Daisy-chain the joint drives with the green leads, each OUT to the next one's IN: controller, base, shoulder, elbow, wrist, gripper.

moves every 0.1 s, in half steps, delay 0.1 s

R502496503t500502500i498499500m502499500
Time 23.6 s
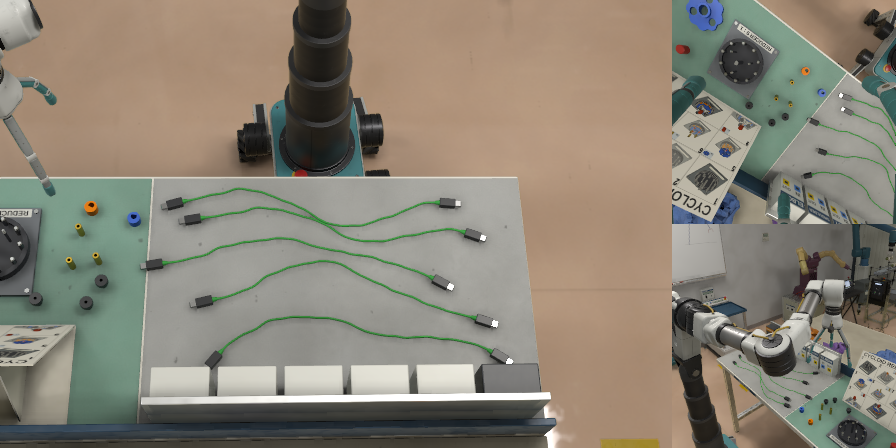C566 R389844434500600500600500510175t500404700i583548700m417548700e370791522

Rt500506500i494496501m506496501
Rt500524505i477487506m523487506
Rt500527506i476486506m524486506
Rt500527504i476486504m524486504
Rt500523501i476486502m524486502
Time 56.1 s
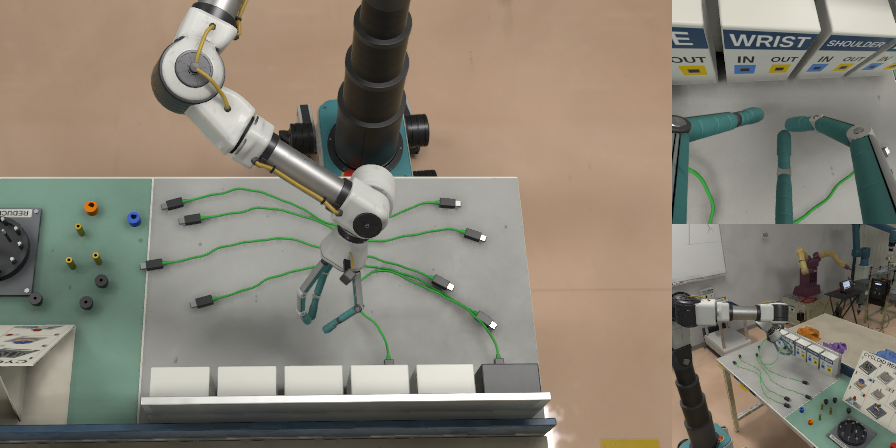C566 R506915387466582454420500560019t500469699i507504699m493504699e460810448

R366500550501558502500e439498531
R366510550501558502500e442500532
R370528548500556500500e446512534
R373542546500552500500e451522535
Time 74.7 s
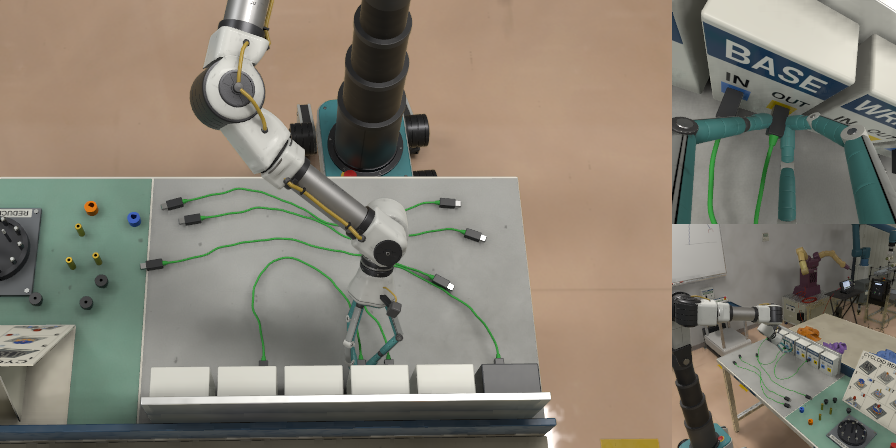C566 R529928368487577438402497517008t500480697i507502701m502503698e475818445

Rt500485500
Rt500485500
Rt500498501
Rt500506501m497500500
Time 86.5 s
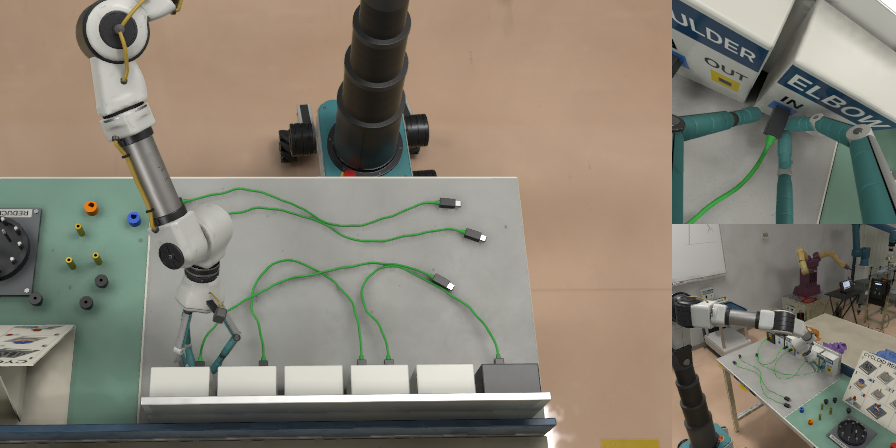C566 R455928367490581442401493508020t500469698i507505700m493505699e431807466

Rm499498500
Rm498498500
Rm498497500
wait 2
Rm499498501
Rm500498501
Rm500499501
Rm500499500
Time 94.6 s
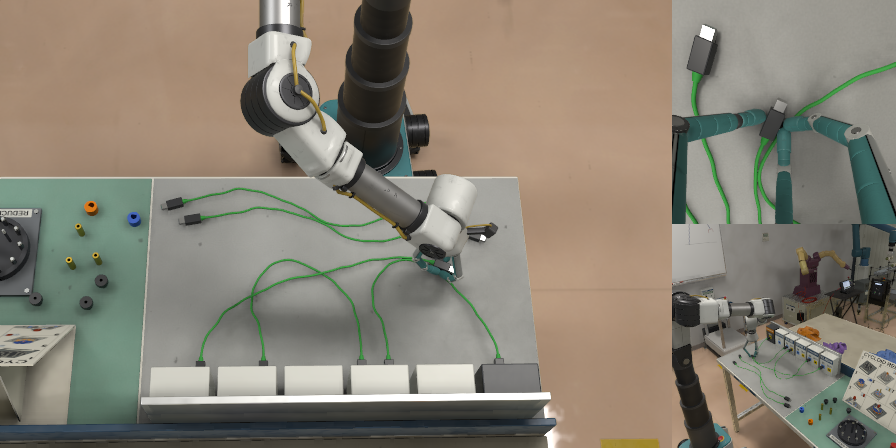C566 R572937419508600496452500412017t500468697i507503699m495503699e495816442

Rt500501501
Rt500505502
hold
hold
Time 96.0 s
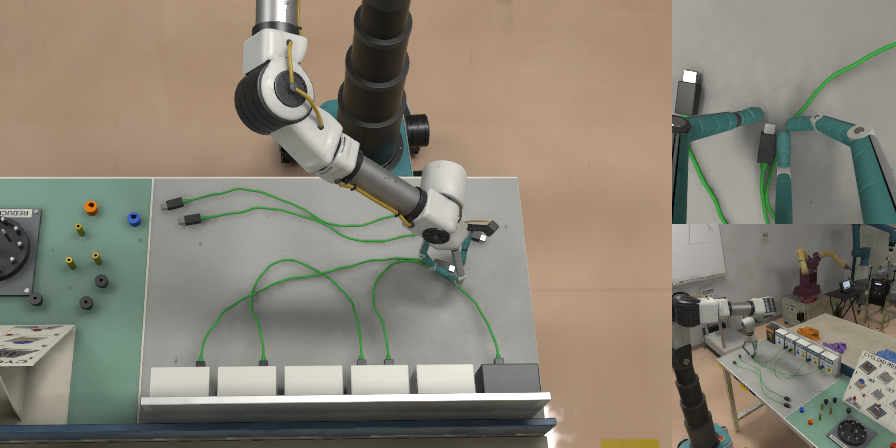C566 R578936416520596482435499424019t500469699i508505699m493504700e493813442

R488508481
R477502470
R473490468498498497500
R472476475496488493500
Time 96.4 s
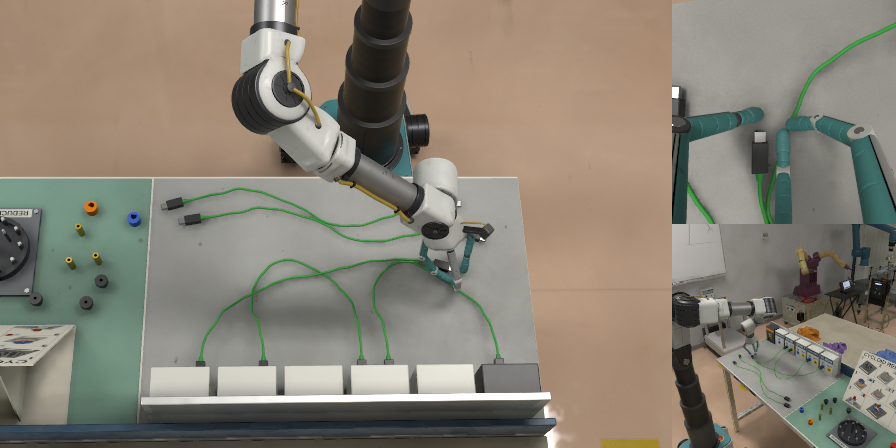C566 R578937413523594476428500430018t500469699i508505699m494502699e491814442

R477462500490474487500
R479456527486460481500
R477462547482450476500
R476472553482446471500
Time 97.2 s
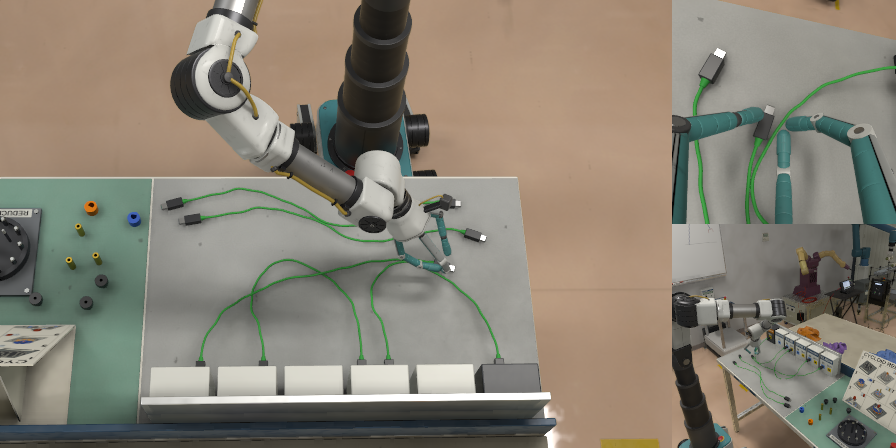C566 R571929419551584478460500408019t500469699i508505699m493504700e468810445

hold
hold
hold
hold
hold
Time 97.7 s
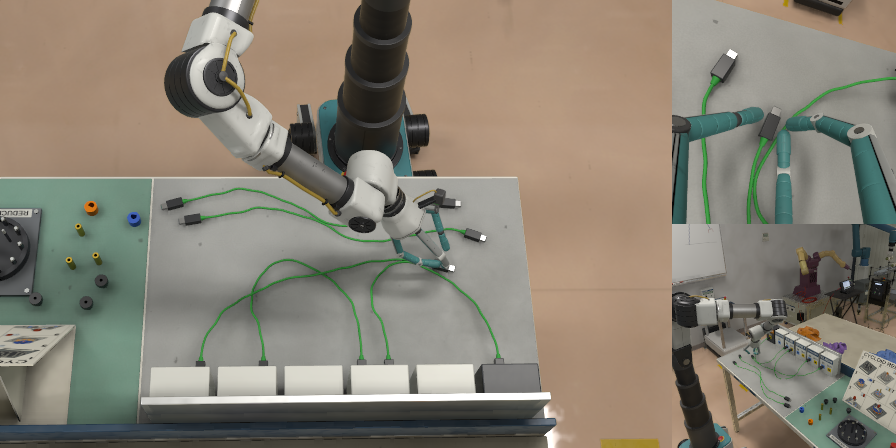C566 R571928420553582479464500407019t500469699i508505699m493504700e467809446

hold
R501498506
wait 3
R506500501503498508500e506502499
R509500499505496520500e522502493
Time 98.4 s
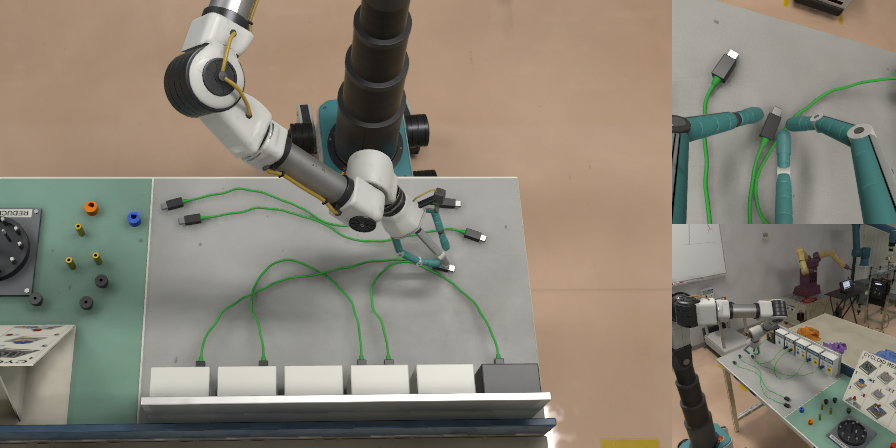C566 R571928420553582479464500407019t500469699i508505699m493504700e467809446

R513500499509496530500
R516502499513494536500
R517502497513494539500
R517502497514494541500
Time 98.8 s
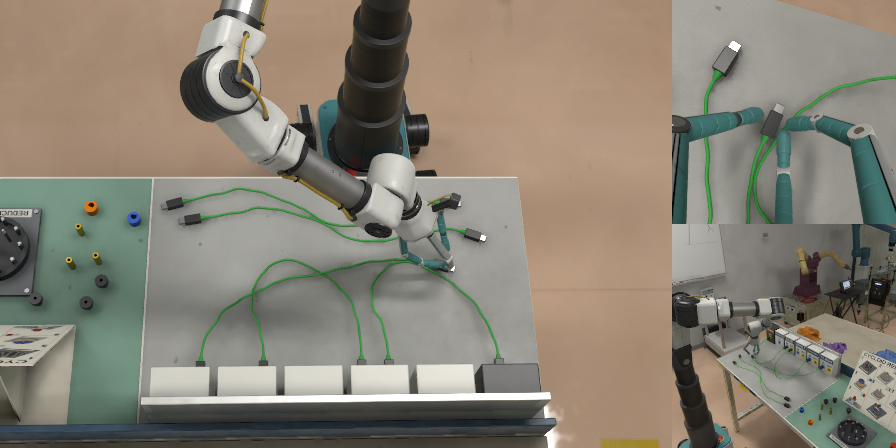C566 R572930420540591486467500406019t500469699i508505699m493504700e473809444

R516504495514494541500
R517506497513494539500
R513516499511496529500
R510526501506496517500
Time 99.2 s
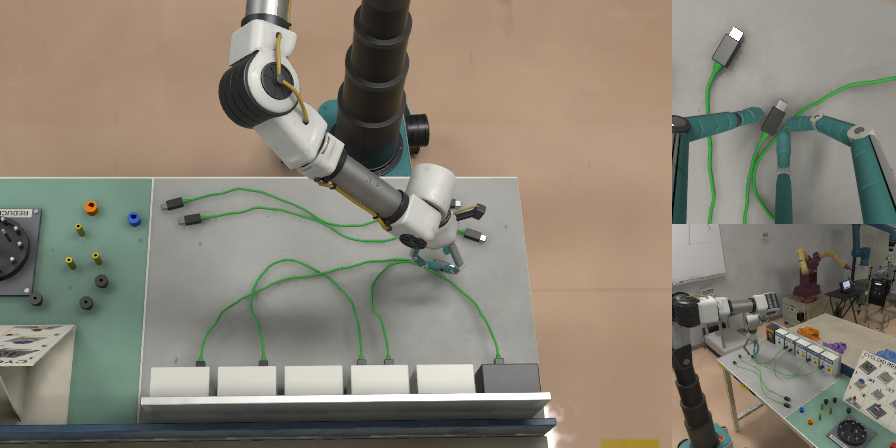C566 R573931419521597493470500405020t500469699i508505699m493504700e488807441

R503532501
R501530502
R501520502
R501512502
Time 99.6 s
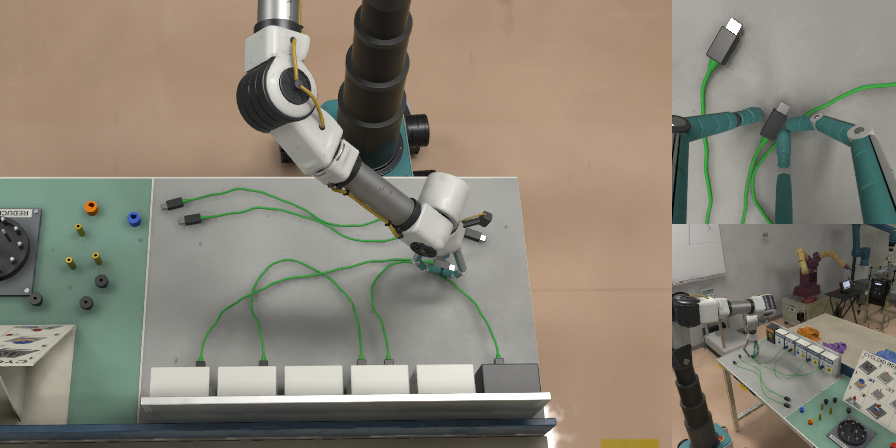C566 R573936419514599496471500404020t500469699i508505699m493504700e494811441

hold
hold
hold
Rt500505500i496498500m504498500
hold
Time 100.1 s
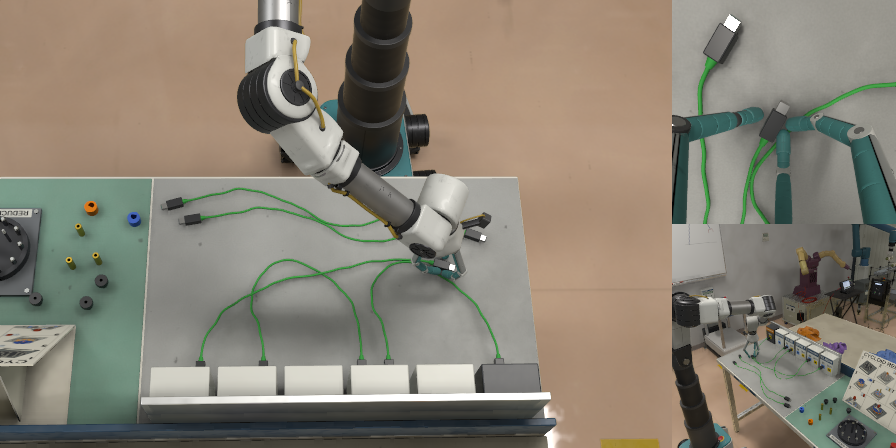C566 R573937419514599496472500404019t500469699i508505699m493503699e494812442

Rt500505500
Rt500504500i496497500m504498500
Rt500505500i495497500
R502496503t500499500m505498500
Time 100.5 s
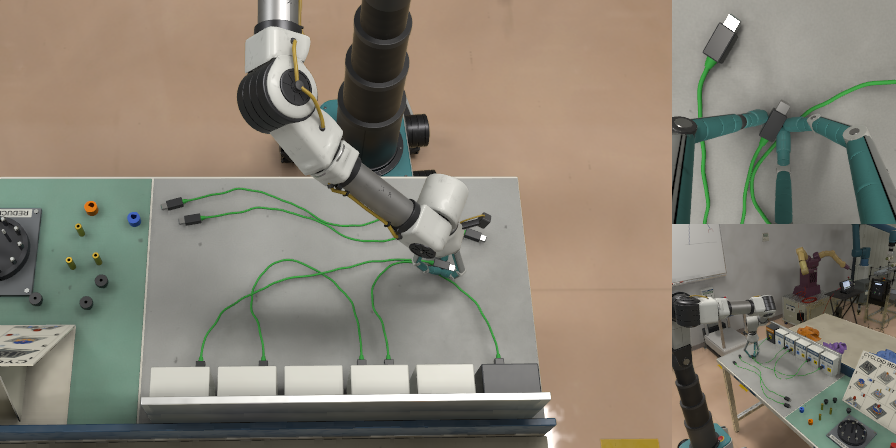C566 R573937419514599496471500404012t500474700i506503700m495502700e494812442

R502478503i497499499
R502460499500502500500t500509498i488494495m510495496
R493452474500506500500t500526492i470483483m528485484
R481458446500512500500t500539485i454475469m544476470
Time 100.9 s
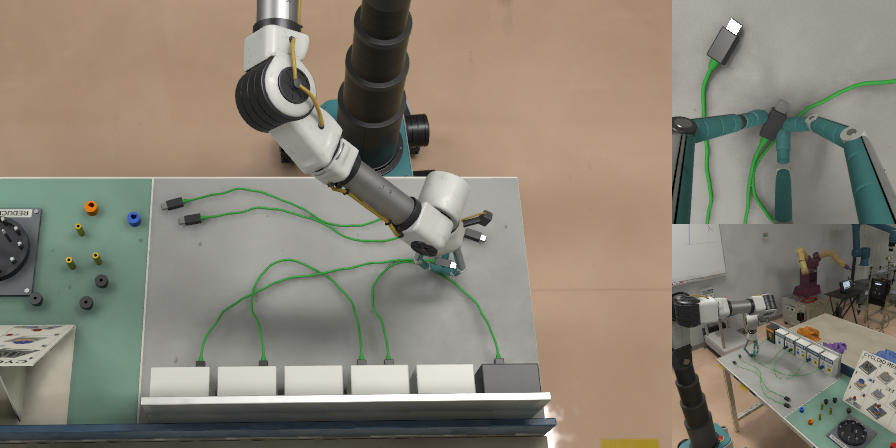C566 R573935419514599496471500404011t500474699i505502701m496501701e494810441

R470474417501516502500t500541482i450472463m548473464
R468490407500518500500i451472464
R472514421500516500500t500538484m547472465
R480530444
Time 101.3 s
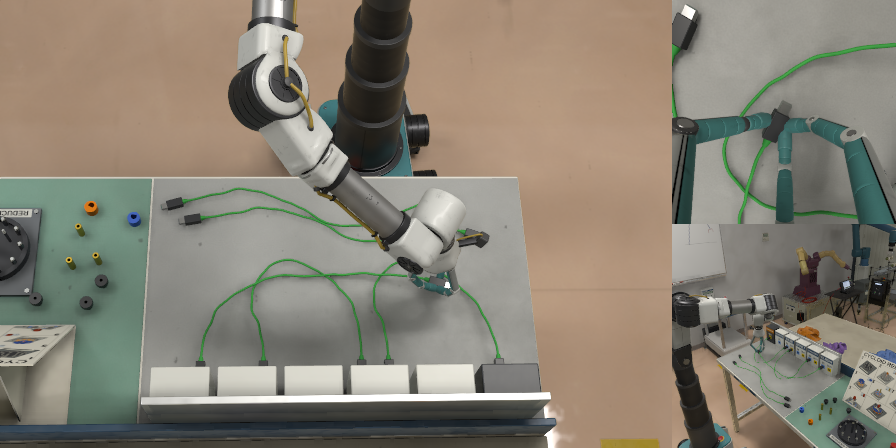C566 R569930406513599495463501407006t500479697i504503700m498503700e491809441

R489540471498506501500
R497536488
R501526497
hold
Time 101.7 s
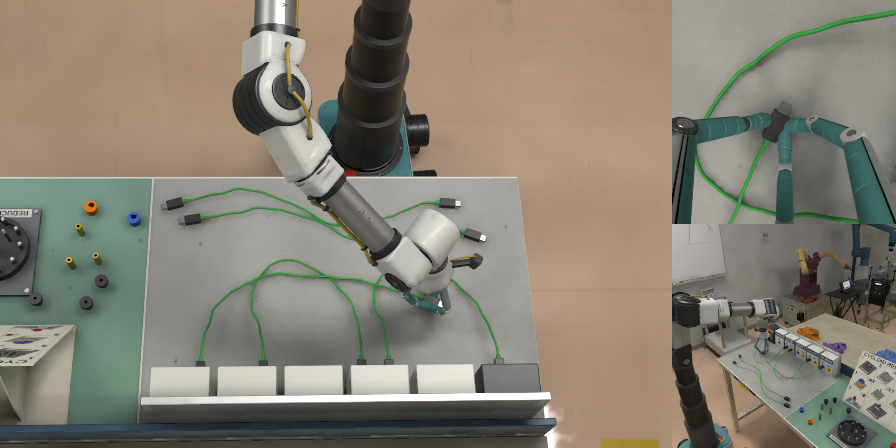C566 R567936400513599495459500409006t500479697i504502700m498503700e492815442

hold
hold
hold
hold
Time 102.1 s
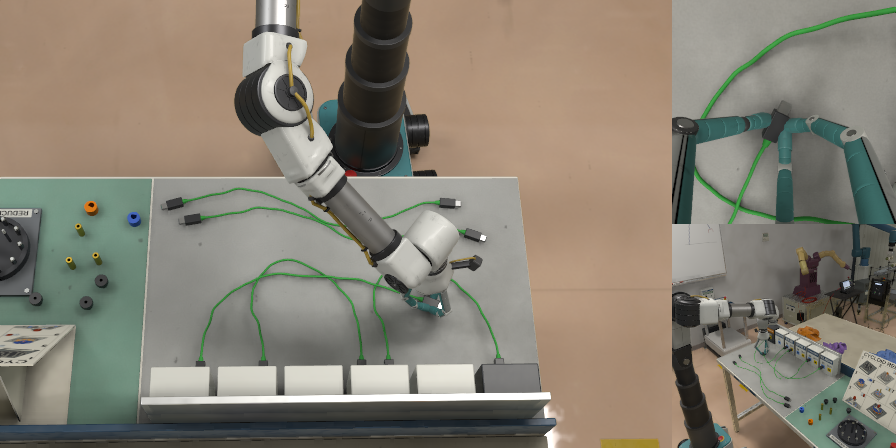C566 R566937400513599494459500409006t500479697i504502700m498503700e493816443

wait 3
Rt500489500i504502499m495502500
Rt500485500
Rt500485500
R501498502
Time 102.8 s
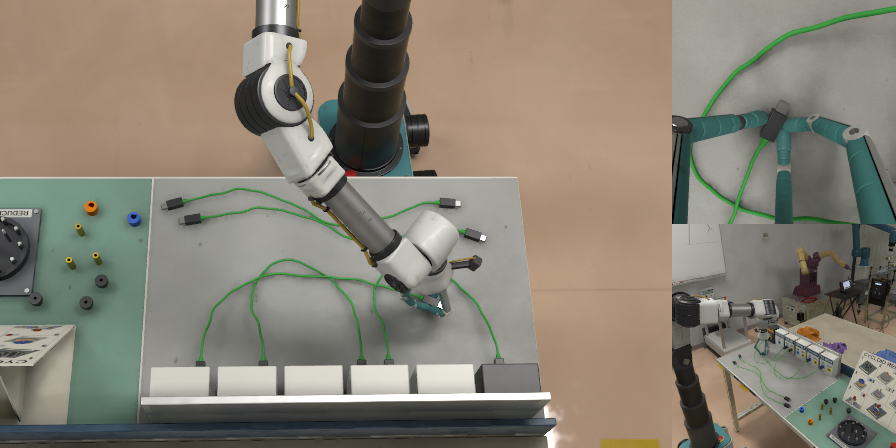C566 R566937400513599494459500409015t500471697i506503699m495503699e493816443

Rt500502501
Rt500505502
Rt500505502
hold
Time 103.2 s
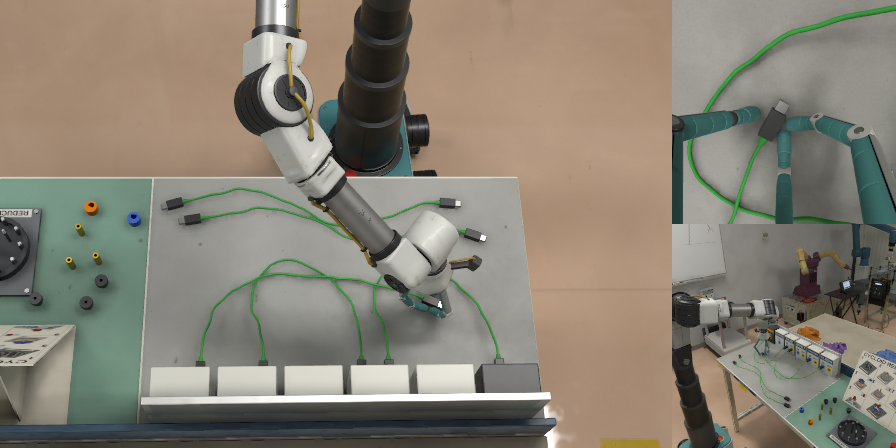C566 R566937400513599494459500409021t500467698i508504699m493504700e493816443

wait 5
R503496501
hold
hold
hold
R497498507495500489500e471498502
R494498509491500478500
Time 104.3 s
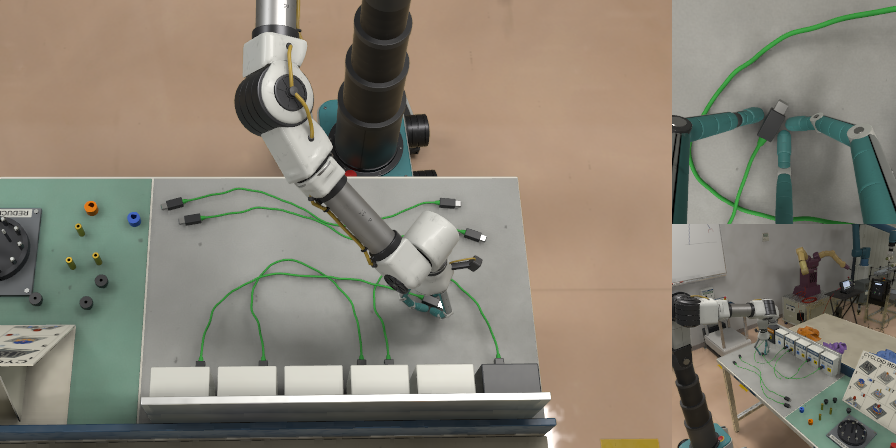C566 R566937400513599494459500409019t500469700i508504699m493504700e493816443

R486500511485500465500
R484500512481498458500
R485502514480498453500
R487504513480498456500m499500500
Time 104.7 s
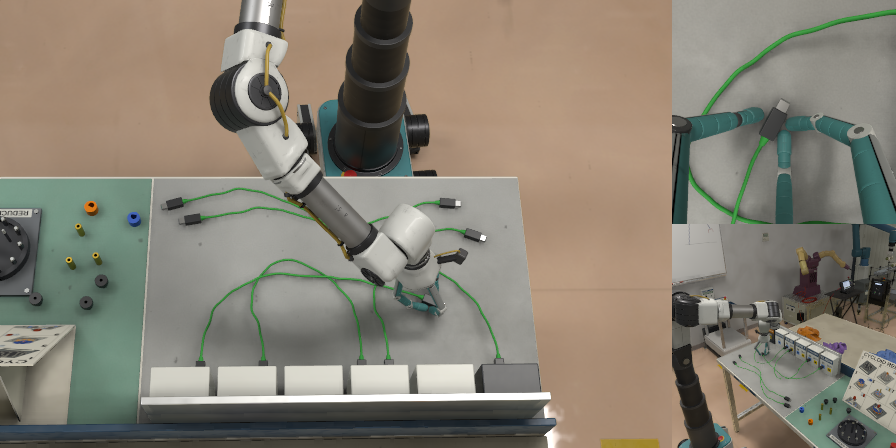C566 R566937400528595488460500409019t500469700i508504699m493504699e481817444

R490506511483498461500m498499500
R491506508485500469500m497499500
Rm495499501
Rm493500502
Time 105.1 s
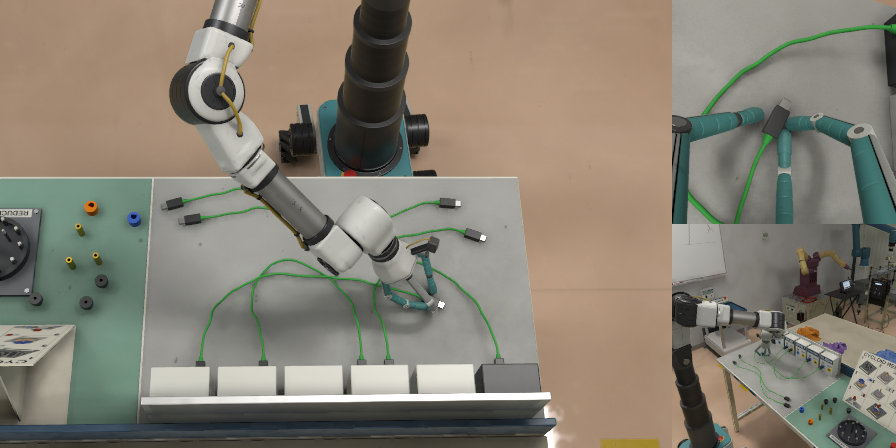C566 R565938401549585479460500408018t500469700i508504699m494504699e465824450

R502500503498500497500m491501503
Rm490503504
Rm489504505
Rm489506505
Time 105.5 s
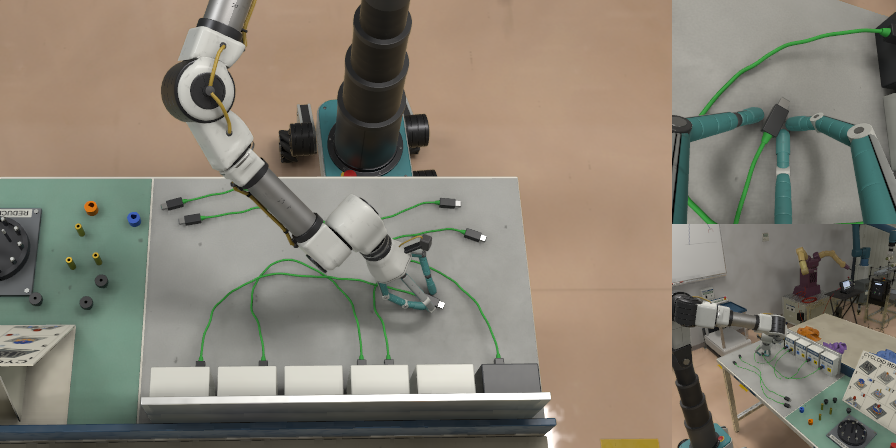C566 R565938401552582477460500408018t500469700i508504699m493503699e462826452

Rt500505500i496498500m504499500
Rm505498500
R502502503t500505500
Rt500505500i496498500
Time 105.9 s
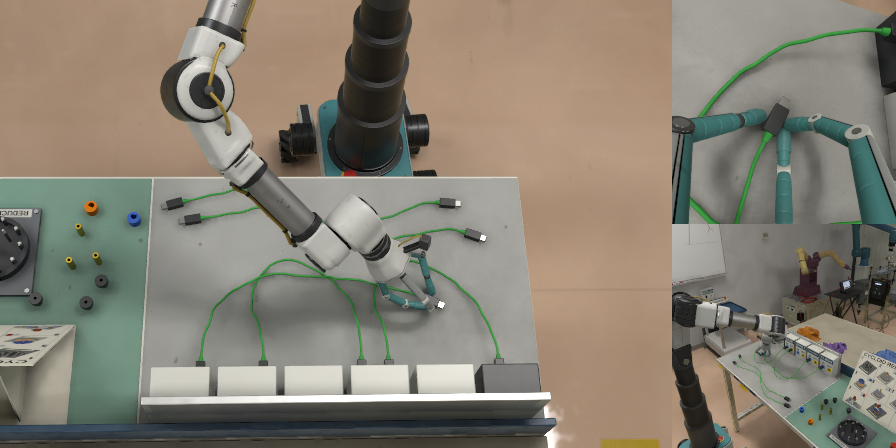C566 R564938401553582477460500408013t500473700i506503700m496502699e462826452

Rt500507498i490495496m508495496
Rt500522492i472485485m526485485
R502486503t500534486i458476472m541476472
R502464503t500527490i465481479m534480479
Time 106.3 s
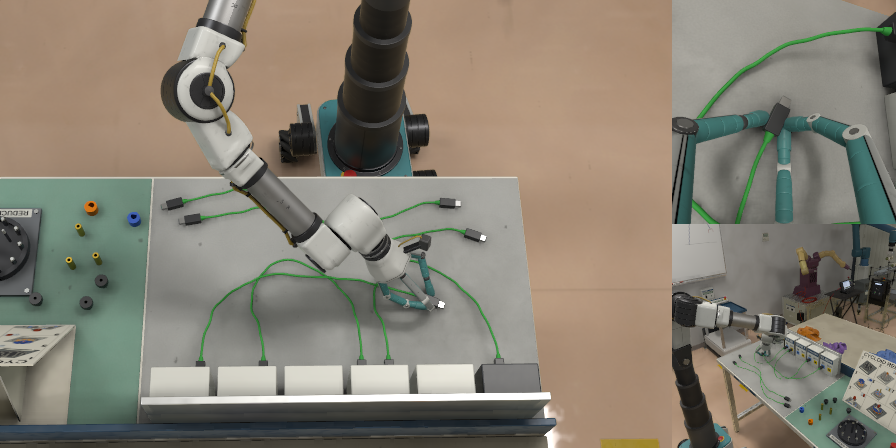C566 R564938401553582477460500408009t500477699i505502700m497502699e462827452

R484440501500506500500
R452422495500518500500e458416493
R418416490500532500500e439394500
R390414486500544500500
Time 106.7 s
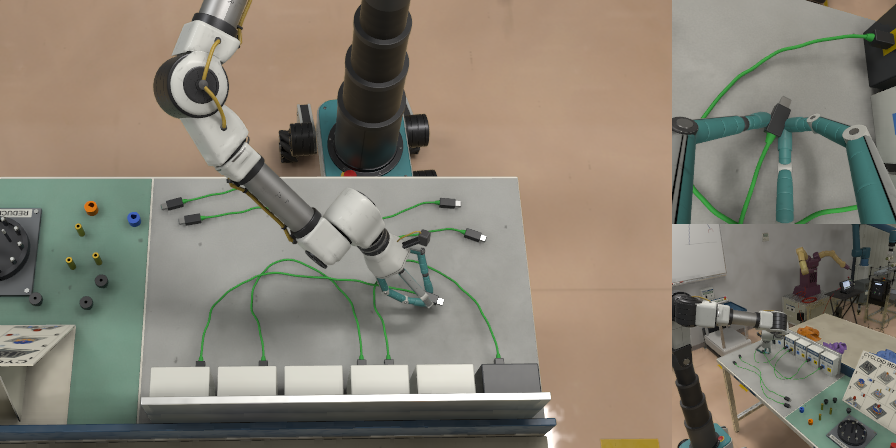C566 R562931401552582475457500410007t500478698i505502699m498502699e459819451

R373424485503550501500t500529489i461478475m537477475
R362434482503554501500t500533487i457476471m541475471
R358448480502558499500t500536485i453473467m545473467
R354464478500560500500t500533486i456475470m542474470
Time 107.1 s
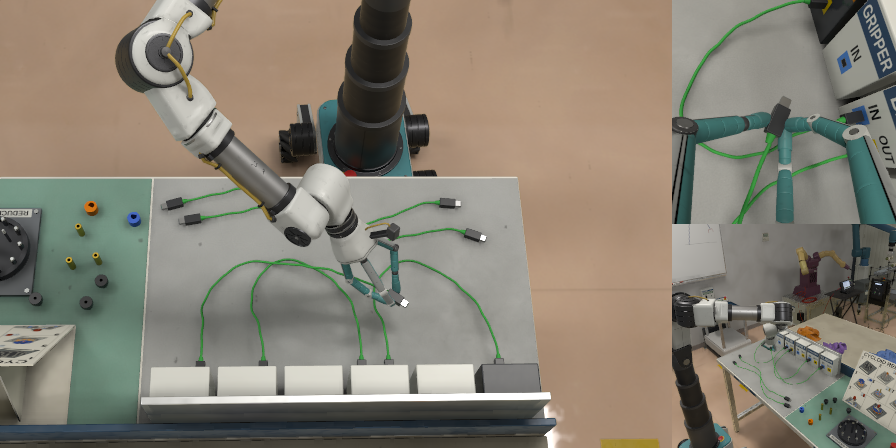C566 R541918397544582463435500424007t500479698i505502699m498502699e446805455

R353478476500560500500t500529489i460478474m538477474e423496562
R350490475499560503500t500524492i465480479m533479479
R351502473499560503500
R351514473499560503500
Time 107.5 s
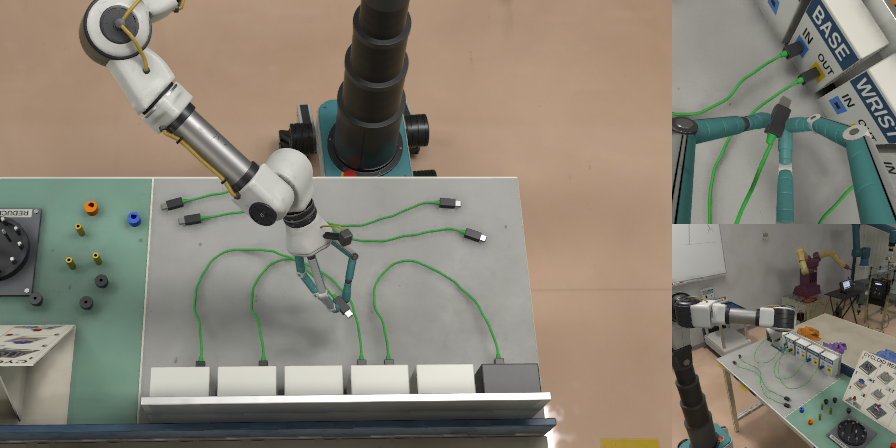C566 R519914392531582452416501446007t500479697i505503699m498503699e431804465

R352524474498558504500e466518540
R354536473497558507500e477518528
R366542470497552507500
R385546463497546507500
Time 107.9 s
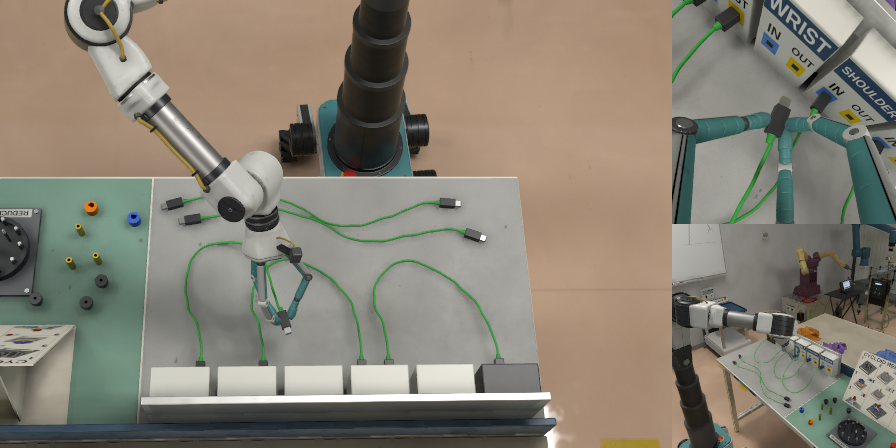C566 R489917386510582444402499481007t500479697i505502699m498503699e425806472

R413540455498536504500
R448534450498524504500
R477524451499514503500
R493518455499508503500
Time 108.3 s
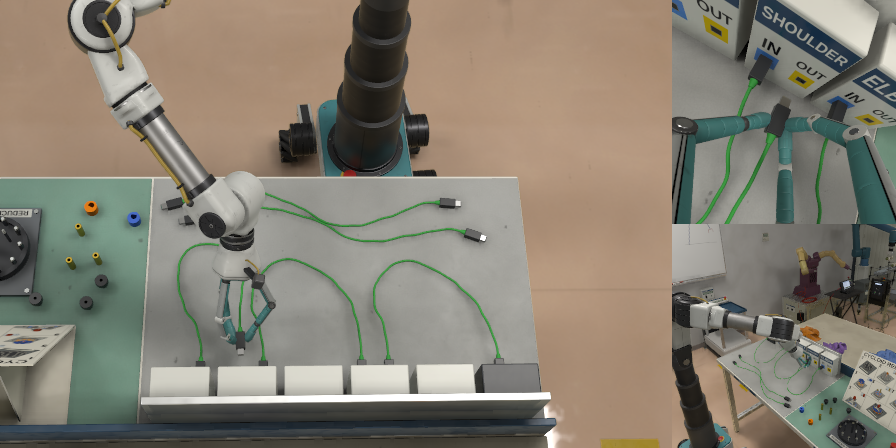C566 R472925379495581442400496503007t500479697i505502699m498503699e426810472

R500512467
R503506482
R503500493
hold
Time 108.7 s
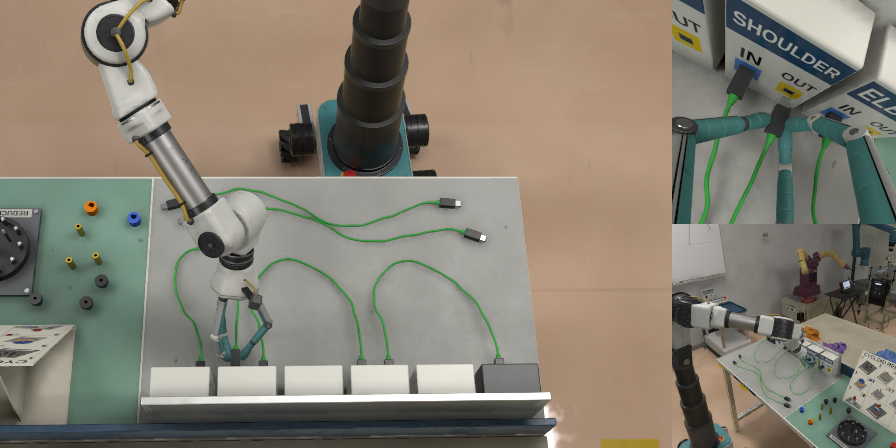C566 R471928373492581442400495507007t500479697i505502699m498503699e431813468

hold
hold
R503498501
R502498499
R502498496
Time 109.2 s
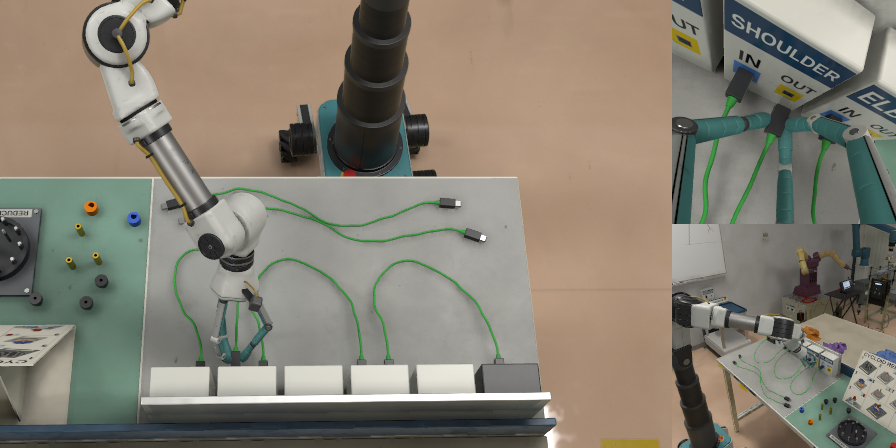C566 R471928372492581442400495507007t500479697i505502699m498503699e431813468

R503496493
R504496491
R502496487
R503496482499500503500
